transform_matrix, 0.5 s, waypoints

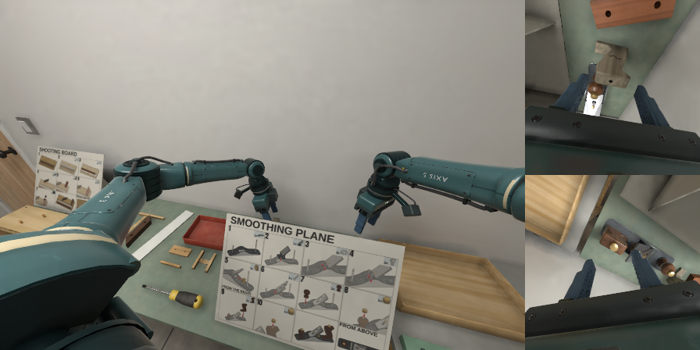R 587 -47 190, 0 0 -100, -86 51 0, 55. L 539 243 125, 9 -33 -94, 96 26 0, 70. Base. Camera 108 44 599, 74 42 -53, 49 -87 0
right matrix: -0.515 -0.857 0.002 0.587 -0.857 0.515 -0.004 -0.047 0.003 -0.004 -1.000 0.190; gripper: 0.055
left matrix: -0.248 0.965 0.087 0.539 0.907 0.263 -0.329 0.243 -0.341 -0.003 -0.940 0.125; gripper: 0.070
base: 0.000 0.000 0.000

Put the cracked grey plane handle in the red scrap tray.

right matrix: -0.745 -0.667 -0.003 0.558 -0.667 0.745 -0.007 -0.083 0.007 -0.003 -1.000 0.305; gripper: 0.068
left matrix: -0.246 0.966 0.084 0.540 0.908 0.260 -0.329 0.231 -0.339 -0.005 -0.941 0.092; gripper: 0.030
